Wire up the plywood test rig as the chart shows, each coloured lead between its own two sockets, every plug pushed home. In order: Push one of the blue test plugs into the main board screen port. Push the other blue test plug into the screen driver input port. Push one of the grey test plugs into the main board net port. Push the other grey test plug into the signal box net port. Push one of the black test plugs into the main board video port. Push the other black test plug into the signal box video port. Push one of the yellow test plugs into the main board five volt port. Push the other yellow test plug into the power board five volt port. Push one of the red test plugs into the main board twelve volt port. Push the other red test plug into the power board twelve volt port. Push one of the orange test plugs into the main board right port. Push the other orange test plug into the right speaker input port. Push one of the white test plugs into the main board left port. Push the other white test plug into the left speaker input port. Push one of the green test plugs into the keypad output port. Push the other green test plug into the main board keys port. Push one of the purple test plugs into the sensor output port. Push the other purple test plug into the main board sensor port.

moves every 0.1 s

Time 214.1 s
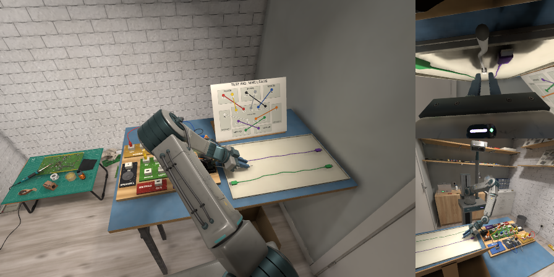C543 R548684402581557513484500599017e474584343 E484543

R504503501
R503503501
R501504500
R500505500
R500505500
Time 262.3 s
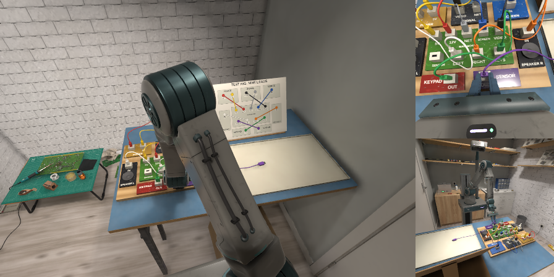C543 R471676377488582556598500521016e491544319 E484543

hold
hold
hold
R500496499500500499500
R501486497500499499500
R503474493499498498500
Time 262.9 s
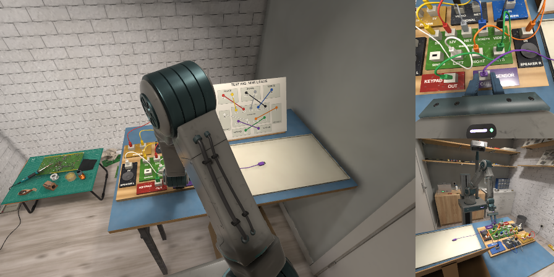C543 R471674376488582556598499522026e491542316 E484543

R508463491497496495500
R513462492495493491497
R519471498493491489500
R524483504493490488500
R527491509493489487500
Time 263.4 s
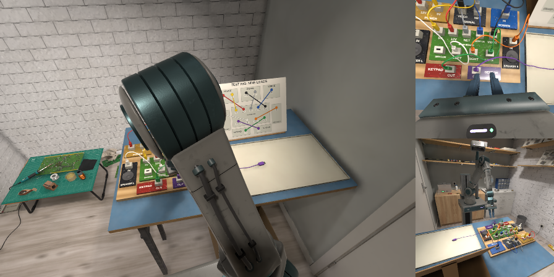C543 R479658374494588547593487535023e492534298 E484543

R529495509492488486500
R529496509492489486500e485508500
R529496509493489486500e485508502
R528496509493489486500
R528496509492489487500
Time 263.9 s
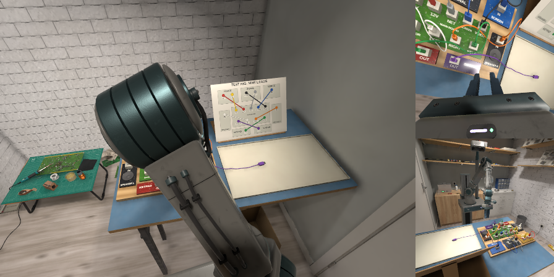C543 R494656379508593535578472556023e486537298 E484543

R529497509492489487500
R529498509492489486500
R528499510493489486500
R528500510493489487500
R529500510492489487500
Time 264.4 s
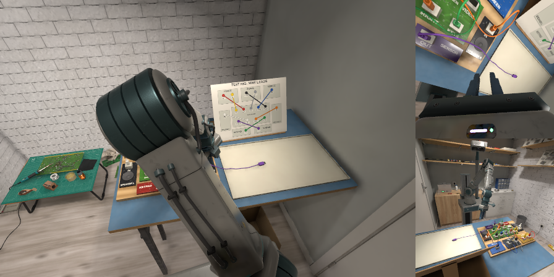C543 R509655384525593525557465574023e483541304 E484543

R529501510492489487500
R528502510493489486500
R528503509493489486500
R528504509493488487500e489517515
R528505510493488487500e489518516
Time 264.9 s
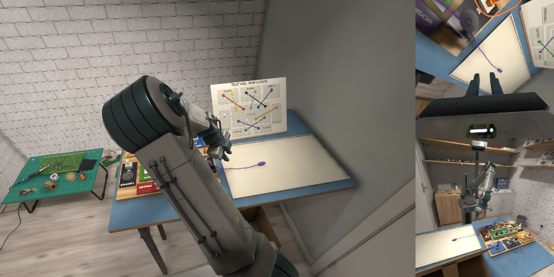C543 R524656389542588520531465588023e478548313 E484543

R527506510493489487500
R527507511492489486500
R527508510492489486500
R527508510493489487500
R526508510493489487500
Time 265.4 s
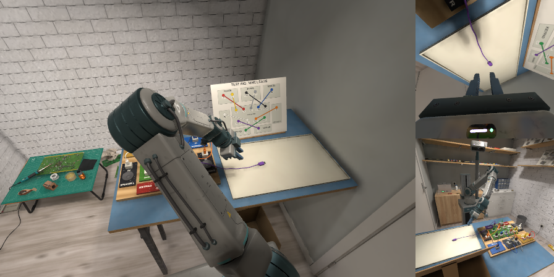C543 R538660395559579519504474596023e474558322 E484543

R526509510493488487500
R525510511493488487500
R526510511493489487500
R527511511493489486500
R526514511493489487500
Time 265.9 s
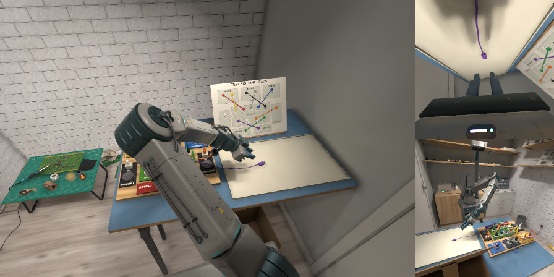C543 R552665400572566523479489597023e468573331 E484543

R524518510494490489500
R520523508495493491500
R514526506497495494500
R509526504499497497500
R506522502
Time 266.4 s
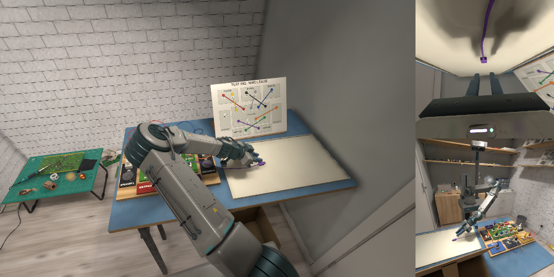C543 R561677404578557527467500594023e466591339 E484543

R503516501
R501509501
R501504500
hold
R500501500
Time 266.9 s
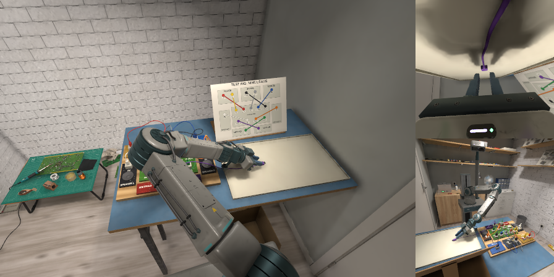C543 R562682405578557527467500594023e465596341 E484543

hold
R500500500
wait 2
R501500500
R503501501
R504502501
R505503501
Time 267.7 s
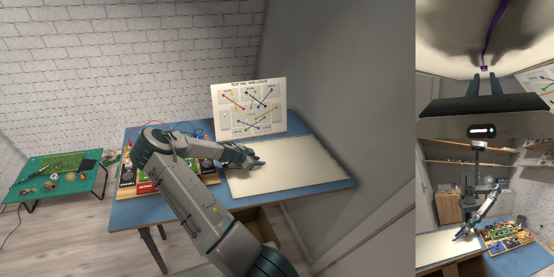C543 R563683405578557527467500594023e466596341 E484543

R505503501
R505503501
R504503501
R504502501
R504503502
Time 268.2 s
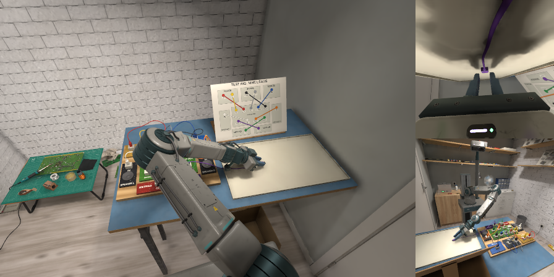C543 R566684406578557527467500594023e467598343 E484543

R503504502
R502505501
R502505500
R501505500
R500505500
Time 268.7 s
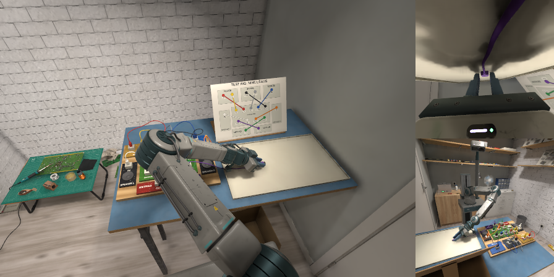C543 R567687406578557527467500594023e468600344 E484543

R500504500
hold
R500500500
hold
hold
hold
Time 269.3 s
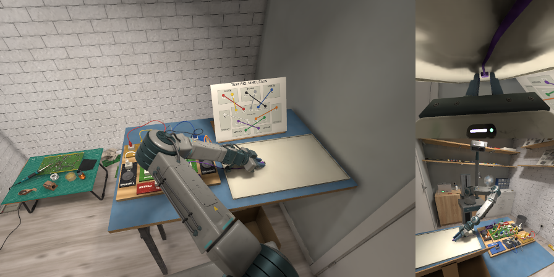C543 R567687406578557527467500594023e468601344 E484543

hold
hold
R500500500499500500477
hold
hold
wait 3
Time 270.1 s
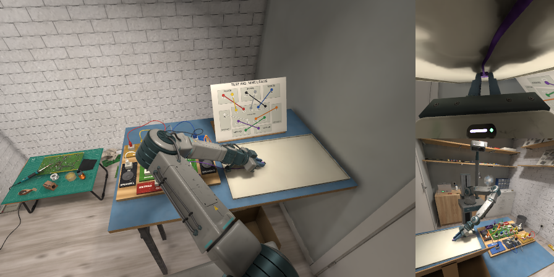C543 R567687406578557527467501594016e468600344 E484543

R500490500501501501500
R497478499502502503500
R488469496503505506500
R478466494505508509500
R470471493507511511500
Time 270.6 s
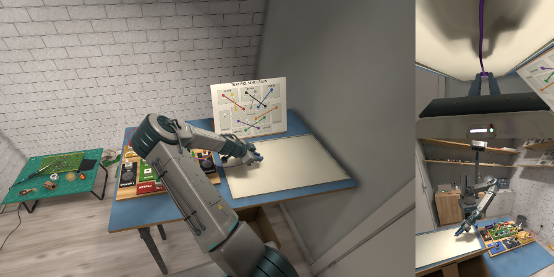C543 R560674404574563524476492597016e470585340 E484543

R466477492507512513500
R465481492507511513500
R465481491508511513500
R465481491508512513500
R464481492507512514500
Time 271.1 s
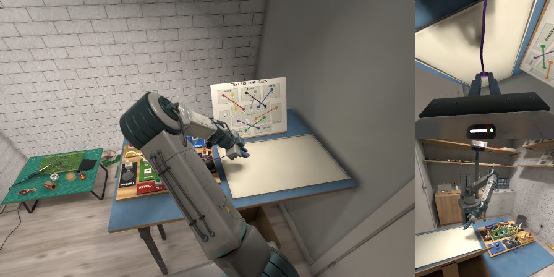C543 R542663400562576519500475597016e474564329 E484543

R464482493507511514500e506474478
R463484493507511513500e503478478
R462486492507511513500
R461488492508511513500
R461490492508512513500
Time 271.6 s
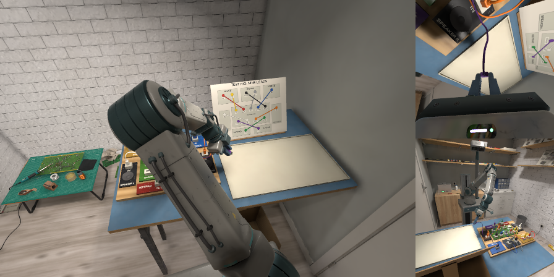C543 R521656395546587520527465590016e477552317 E484543

R460491492507512513500
R459494492507511513500
R459496492507511513500
R458498492508511513500e498493482
R458500493508511513500e497495483
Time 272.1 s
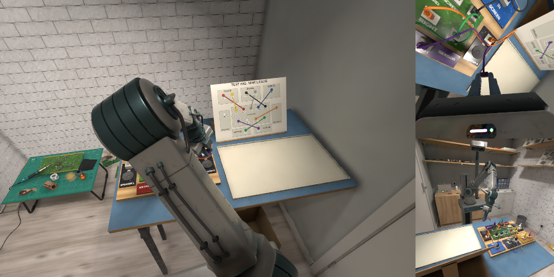C543 R500653391529593524553463577016e477546308 E484543

R459501492508511513500e497495484
R459501492507511514500e497495485
R459501493507511514500
R460502493508511513500
R460501493508511513500
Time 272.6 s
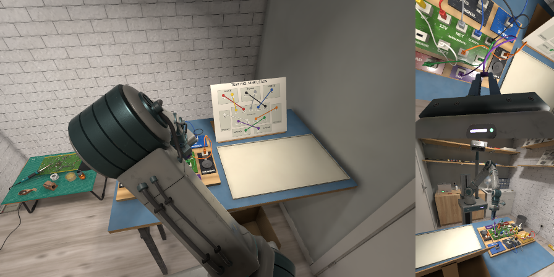C543 R478654387513594533575469559016e475544299 E484543

R459501493508511513500
R459500493507511513500
R459501493508510513500
R459500493508510513500
R459500493508511513500
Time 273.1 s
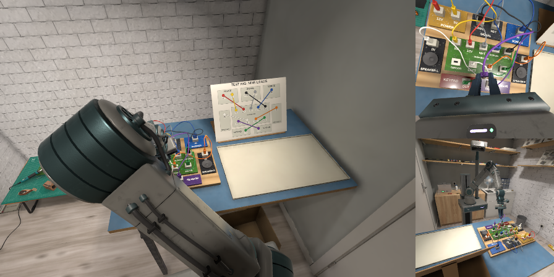C543 R457654383498590544591483539016e471545292 E484543

R458501493508511514500
R458503493508511513500
R461512497507510512500
R464523501506508510500
R476532508503505506500
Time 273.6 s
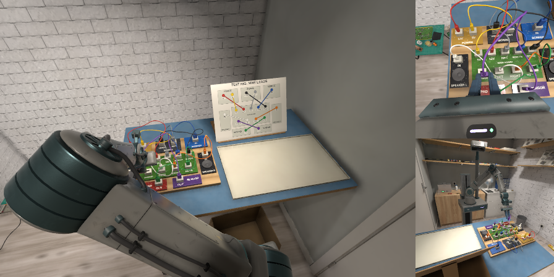C543 R437661381490583555598499520016e462552286 E484543

R488533512
R496526513500500501500
R499518510
R500509505
R500504502
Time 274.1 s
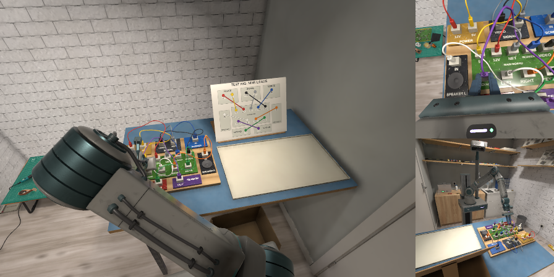C543 R434671386489582556598500520016e459558296 E484543

R500501501
R500501501
hold
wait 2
R500501499
R500503499500499500500
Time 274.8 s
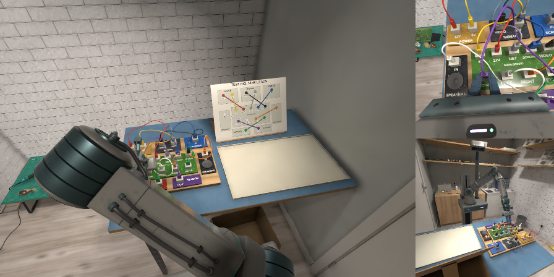C543 R434672386489582556598500520016e459559297 E484543

R500504499499499500500
R500504500
R500505500
R500505500
R501505501
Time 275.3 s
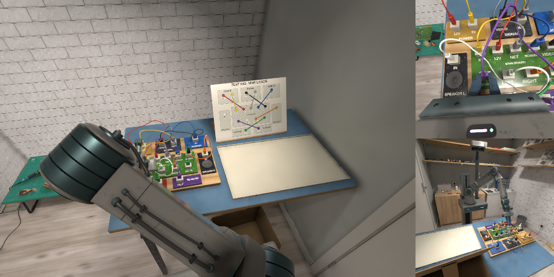C543 R434674386488583555598500521016e459559299 E484543

R501506501
R500507500
R500509500
R500510500
R500511500
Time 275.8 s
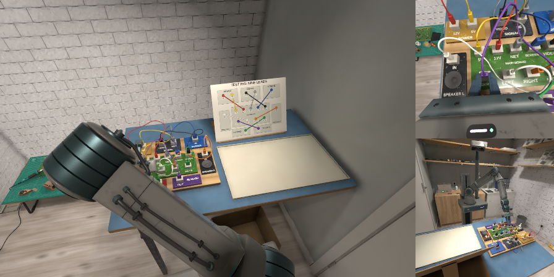C543 R434676386488582556598500521016e459560301 E484543

R500510500
R500509500
hold
R500507500
R500505500
R500503500
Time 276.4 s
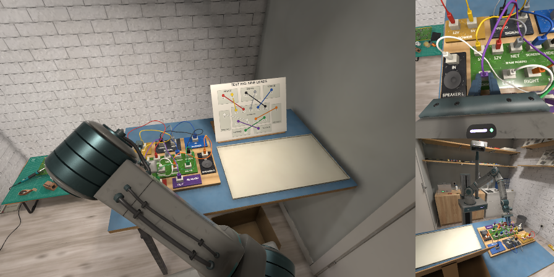C543 R434676386488582556598500520016e459560301 E484543

R500502500
hold
hold
R500500500500500500500
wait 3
R500500500500500500510
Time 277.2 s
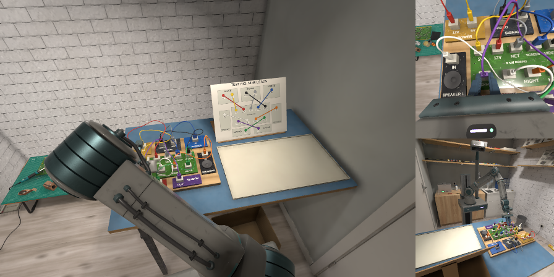C543 R434676386488582555598500521016e459560300 E484543

hold
hold
hold
R500497499
R501488497499500500500
R503475493
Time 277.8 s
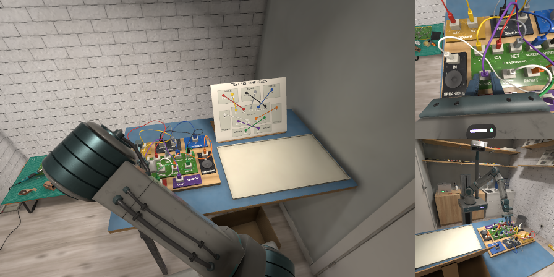C543 R435674385488583555598500521026e460559299 E484543

R505462489
R510454487
R518453487501500500500
R527456488
R532458489
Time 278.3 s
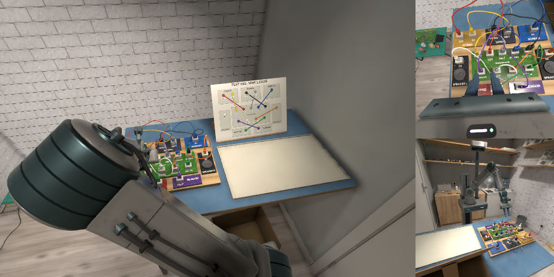C543 R440654380488582555598501521026e469545284 E484543

R534460489
R534461489501501500500
R531465490
R523473493
R515483496
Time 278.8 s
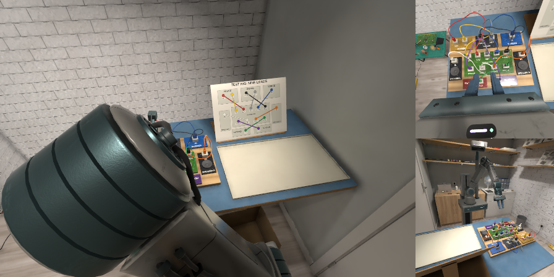C543 R458633374488582556598501520026e485534272 E484543

R507493499
hold
R500500501
hold
hold
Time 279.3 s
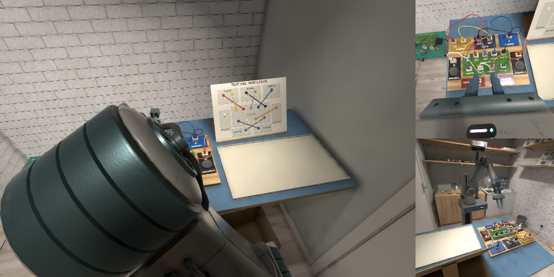C543 R460631373488582556598500520026e487533271 E484543

hold
hold
hold
hold
hold
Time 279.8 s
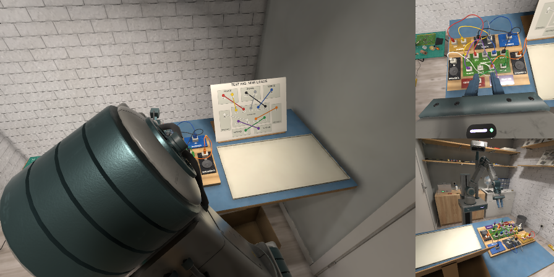C543 R459631373488582556598500520026e486533271 E484543

hold
hold
hold
hold
hold
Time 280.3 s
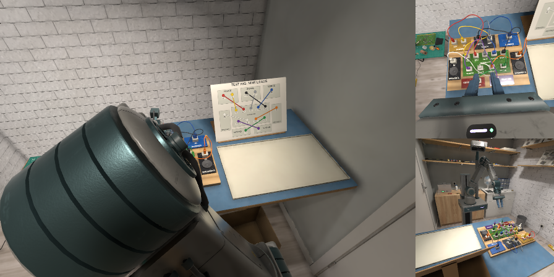C543 R459631373488582556598500520026e486533271 E484543

done
